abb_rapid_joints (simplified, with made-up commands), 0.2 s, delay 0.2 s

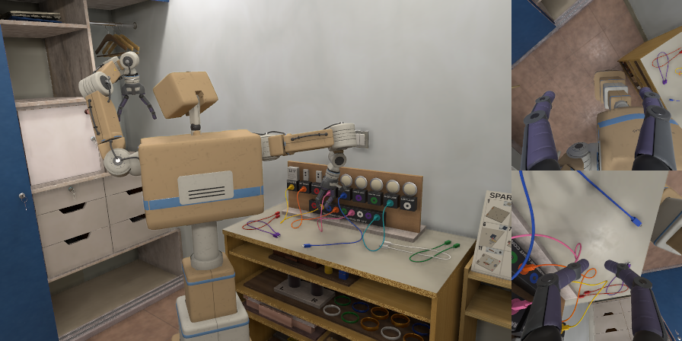R joints 75 130 -91 117 -63 16 -30, 103 -557 153, 22 19 -96, -34 93 10, 23, tips 0 -20 146, 0 20 147. L joints 161 13 -147 66 79 115 13, 333 197 588, 15 -1 -99, 0 -100 0, 126, tips 0 75 146, 0 -74 147. Torso joints 586. Base. Camera -1449 216 741, 93 -28 -23, -30 -95 -5
T_ROB_R: MoveAbsJ [74.7,130.4,-91.5,117.4,-63.1,15.9,-30.5], v10, fine, tool0;
T_ROB_R: g_MoveTo 23.2;
T_ROB_R: Set_thumb [0.0,-20.2,145.8];
T_ROB_R: Set_index [0.0,19.6,146.6];
T_ROB_L: MoveAbsJ [161.0,12.8,-147.0,66.0,79.1,115.0,13.4], v10, fine, tool0;
T_ROB_L: g_MoveTo 126.1;
T_ROB_L: Set_thumb [0.0,74.6,146.0];
T_ROB_L: Set_index [0.0,-74.1,146.5];
Set_torso [586.3];
Set_base [0.0,0.0,0.0];

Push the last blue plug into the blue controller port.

T_ROB_R: MoveAbsJ [73.3,128.0,-107.9,116.2,-55.4,21.9,-72.9], v400, fine, tool0;
T_ROB_R: g_MoveTo 23.6;
T_ROB_R: Set_thumb [0.0,-19.9,145.4];
T_ROB_R: Set_index [0.0,19.8,146.2];
T_ROB_L: MoveAbsJ [161.0,12.8,-146.8,65.8,78.5,115.2,13.0], v10, fine, tool0;
Set_torso [585.2];
Set_base [0.1,0.1,0.0];
